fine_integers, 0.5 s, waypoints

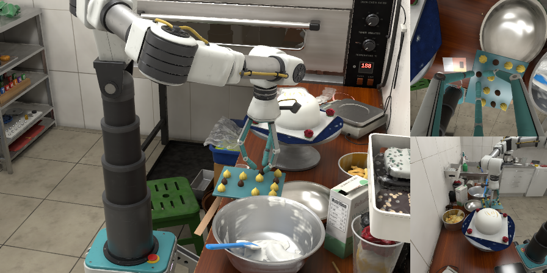R 453 -218 896, 0 0 -100, -37 -93 0, 24, tips 0 -18 200, 16 9 199, -16 9 199. Base. Camera 475 -1476 1628, -12 88 -46, 99 13 -1
45296,-21754,89611,30837,-5960,9,2359,0,-1824,19955,1582,872,19923,-1600,884,19911,0,0,0

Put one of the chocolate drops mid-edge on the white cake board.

45290,-21782,88315,30836,-5962,35,2331,0,-1798,19876,1580,862,19928,-1600,875,19916,3,-13,0
